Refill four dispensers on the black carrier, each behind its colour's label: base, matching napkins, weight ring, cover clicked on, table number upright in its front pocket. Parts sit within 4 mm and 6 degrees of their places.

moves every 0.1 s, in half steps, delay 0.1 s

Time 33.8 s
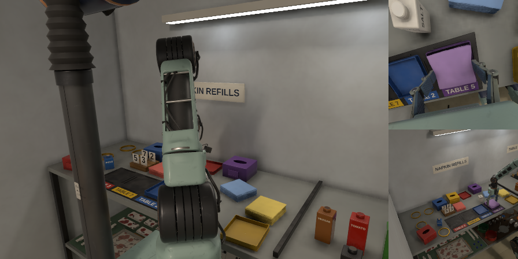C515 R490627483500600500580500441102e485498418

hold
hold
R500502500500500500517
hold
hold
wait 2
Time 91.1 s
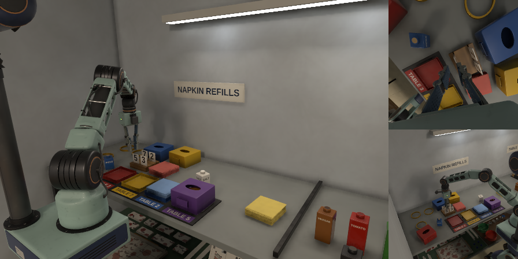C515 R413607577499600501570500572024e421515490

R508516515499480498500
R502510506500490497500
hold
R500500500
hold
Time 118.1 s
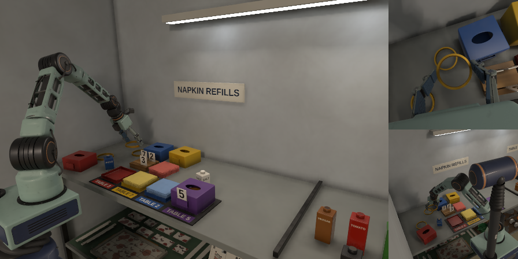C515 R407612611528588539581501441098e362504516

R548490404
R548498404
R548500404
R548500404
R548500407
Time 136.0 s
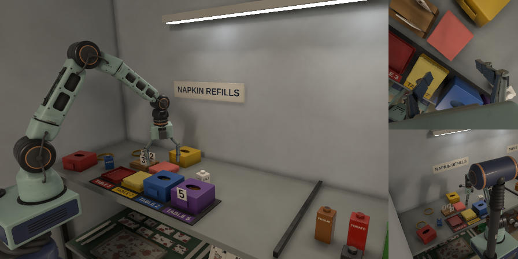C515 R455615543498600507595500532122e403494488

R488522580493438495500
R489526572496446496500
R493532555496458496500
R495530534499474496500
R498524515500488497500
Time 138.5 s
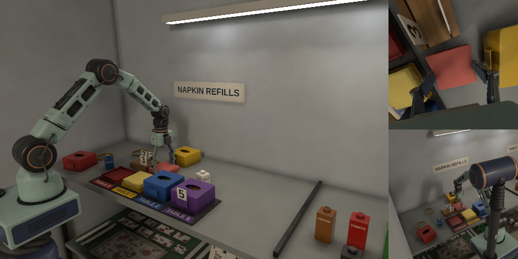C515 R453630562500600500566500575101e411509504

hold
hold
R500486500
R499466499
R496434498500504500500
R489412497500510500500
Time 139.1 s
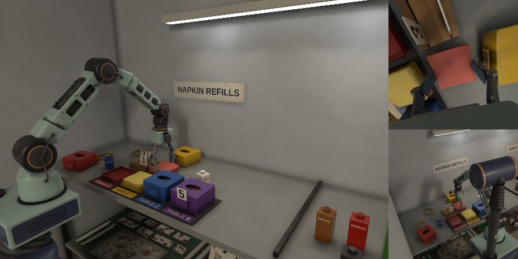C515 R453626562500600500566500575100e410508503

R471414494500522500500
R452434489500536500500
R431458486499554501500
R417480482499566501500
R410496481499572501500
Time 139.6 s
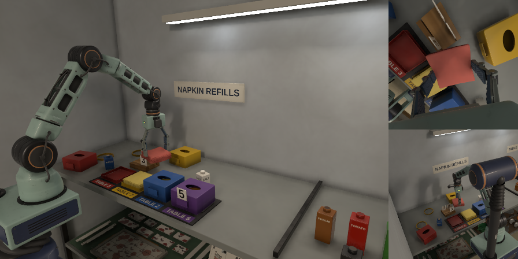C515 R443608560500600501584500554100e398496496

R410500481500574500500
R409502479500574500500
R410510481499570501500
R409524482500570503500
R412536482500572503500
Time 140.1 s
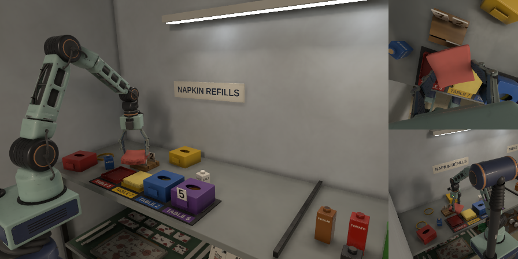C515 R419608555501600501599499489100e383489491

R424544484499562501500
R443548487499548501500
R462542491500530500500
R483526496500514500500
R493512498
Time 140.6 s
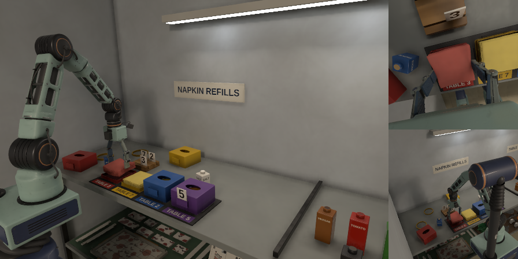C515 R401619551500600500582500443100e376488492

hold
R500500500
hold
hold
hold
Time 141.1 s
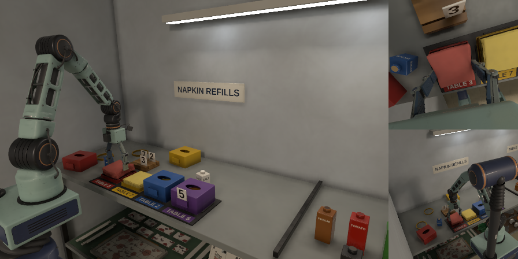C515 R400621550500600500581500441100e376489493

R499508499
R497516500
R497524500e496508517
R500526500
R500522500
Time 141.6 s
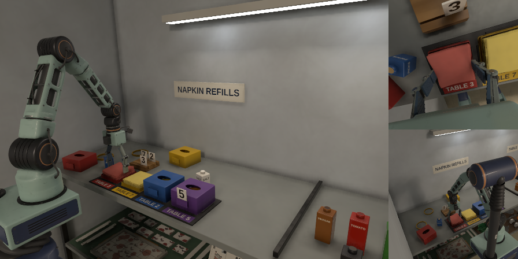C515 R399625550500600500581500441100e376490495

R500514500
R500506500
hold
R500502500
hold
R500502500500502500518
hold
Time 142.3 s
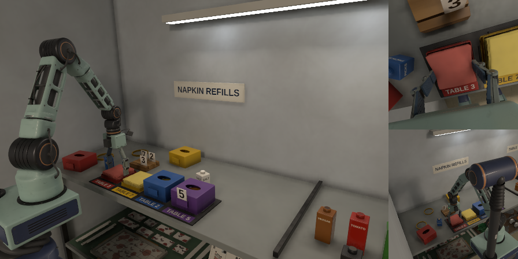C515 R399627550500600500581500441101e376491498

hold
hold
hold
hold
R498486504
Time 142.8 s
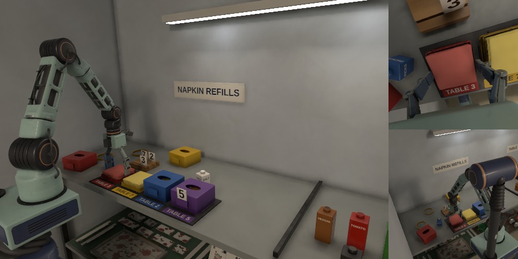C515 R400627550500600500580500440119e376491498

R494468511
R484448527
R475436547
R464444564
R456460580
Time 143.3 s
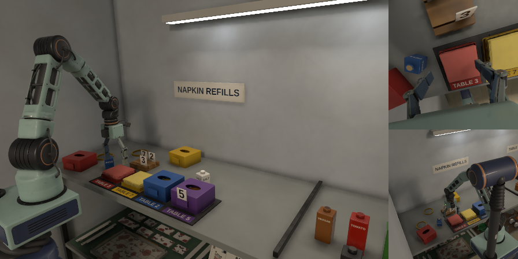C515 R395616558500600500580500440119e373489495

R449482591
R448496592
R448500592
R448500592
R448500592503498500500
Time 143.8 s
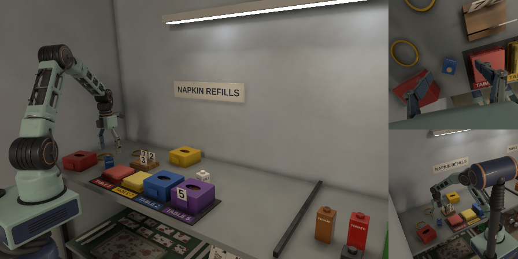C515 R381612582500600499580499440119e369496507

R449502593
R451512589
R451522589
R452536585
R456546580
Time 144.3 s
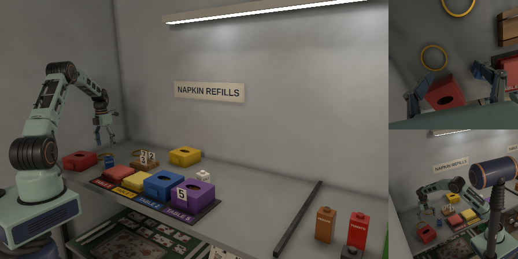C515 R368615606500600499581499441119e364511523

R464552564
R475552547
R484540527
R494526514
R500512506
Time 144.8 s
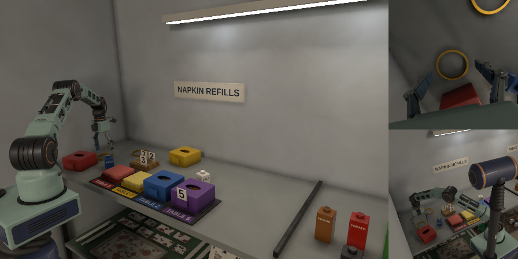C515 R360627619500600499581499441119e361530536

hold
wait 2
R500500500
hold
hold
R500512500
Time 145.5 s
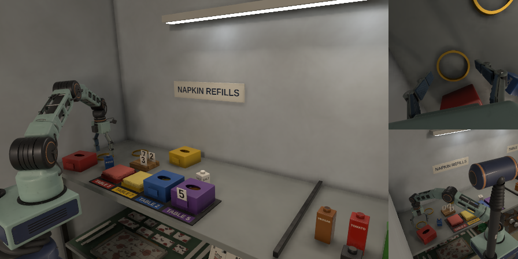C515 R360628620500600500581500441119e361530536

R500522500
R500526500
R500518500
R499512499
hold
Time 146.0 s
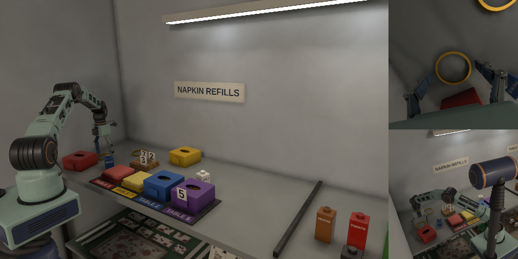C515 R360633620500600500581500441119e361532537

R500500500
R500500500500500500476
hold
R500500500
hold
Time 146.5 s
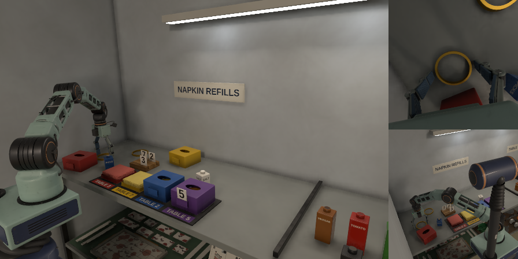C515 R360633620500600500581500441110e361533537

hold
hold
R500500500500500500495
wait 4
R501484499
R505466493
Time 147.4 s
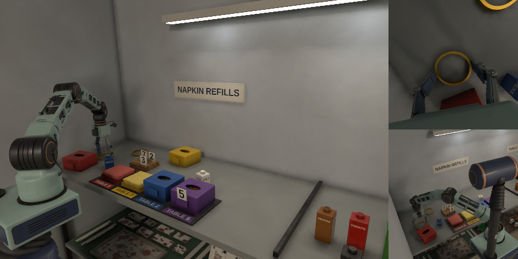C515 R360633619500600500581500441099e361533537

R514438480
R522422464
R530420447
R538430431
R546452419
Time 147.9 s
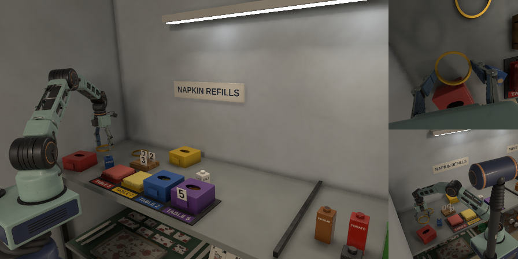C515 R365616610500600501581501441099e362518529

R552470411
R554484407
R554494407
R555500406
R554500407
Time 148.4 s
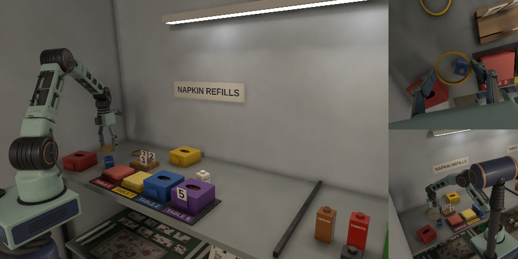C515 R379610586500600501581501441099e368499511

R554500407
R552502408
R552512411
R551524412
R540534430
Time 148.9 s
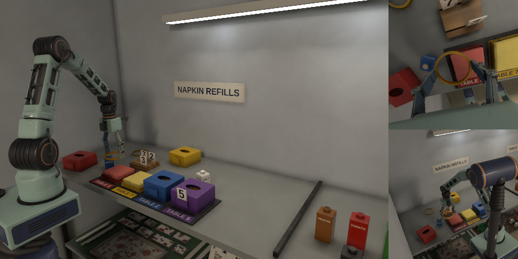C515 R394612561500600501581501441099e372489495

R529540448
R519536467
R509526484
R503514495
hold
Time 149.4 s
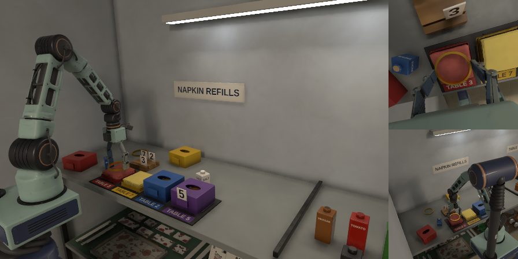C515 R400621551500600500581500441099e376488493

hold
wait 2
R499508501
R499514501
R497516500
R500512500
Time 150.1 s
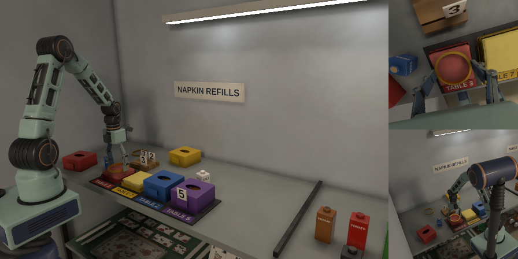C515 R400622551500600500581500441099e376489494

R500506500
hold
hold
R500500500500500500511
hold
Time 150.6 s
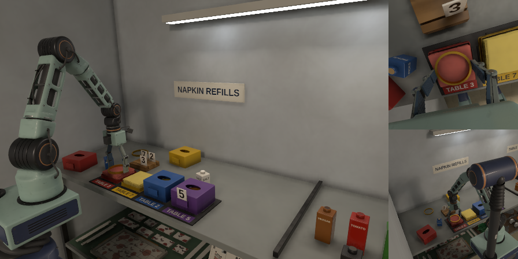C515 R400624551500600500581500441099e376490495

hold
hold
hold
hold
R494486502
R485472508500498500528
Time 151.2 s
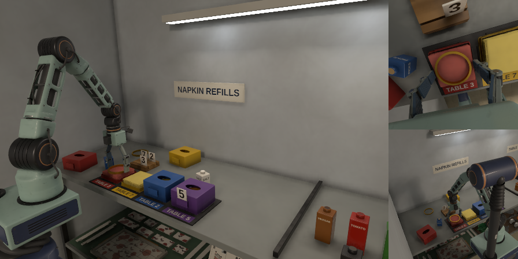C515 R400624551500600500581500441110e376490495

R465462521503496497500
R446460535506496498500
R428468545506494498500
R418480552507492496500
R412490554506490495500
